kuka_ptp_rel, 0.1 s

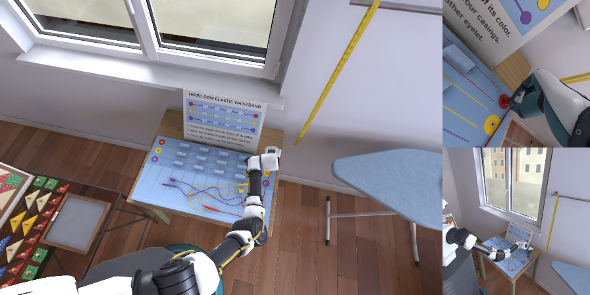R joints 17 45 58 27 -46 6, 436 -678 37, -10 -20 -97, 91 -42 0, 0, tips 15 38 123, 16 54 124, 7 44 69, -10 41 61, -21 40 56. Torso joints 359. Base. Camera 13 -294 1118, 46 -13 -88, -29 -96 -1

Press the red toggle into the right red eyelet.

PTP_REL {A1 -0.58, A2 0.62, A3 1.45, A4 0.22, A5 -0.90, A6 0.71}
GRIP(15.1)
SET_thumb({thumb_x 0.2, thumb_y -3.5, thumb_z 0.2})
SET_index({index_x -0.1, index_y 3.3, index_z -0.2})
SET_little({little_x -0.4, little_y 0.0, little_z 1.1})
